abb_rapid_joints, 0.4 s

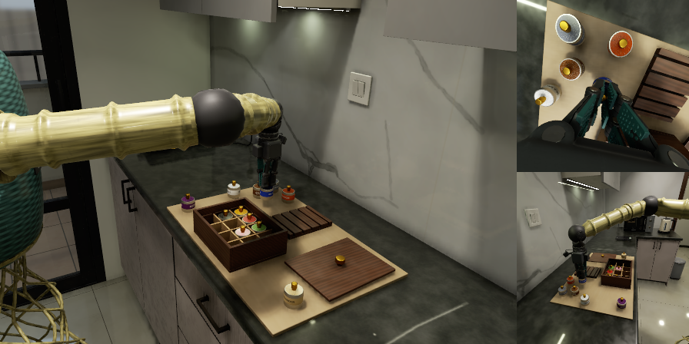R joints 97 7 73 74 101 76 -132, 827 154 103, 1 1 -100, 28 -96 -1, 8. Torso joints 718. Base. Camera 458 -1013 656, 26 88 -39, 96 -27 3
MoveAbsJ [97.2,7.4,72.8,74.1,101.2,75.8,-131.8], vmax, fine, tool0;
g_MoveTo 7.7;
Set_torso [717.6];
Set_base [0.0,0.0,0.0];

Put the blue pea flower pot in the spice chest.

MoveAbsJ [102.0,13.6,74.0,82.9,102.9,78.6,-129.7], vmax, fine, tool0;
g_MoveTo 0.0;
